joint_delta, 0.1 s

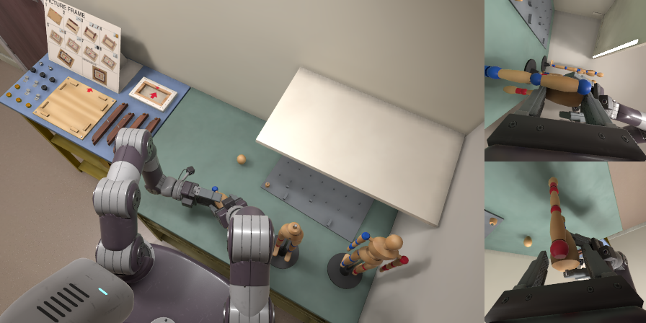R joints -28 9 37 121 -46 -32 17, 357 63 189, 31 59 -75, -86 50 4, 67. L joints 24 44 42 101 -101 -86 -97, 360 85 177, 22 -97 -4, 1 -4 100, 66. Torso joints 766. Base. Camera 55 -173 1284, 39 21 -90, 49 -87 0

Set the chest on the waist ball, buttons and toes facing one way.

R498504503495506498496500 L500500500500500499500490 B500500500
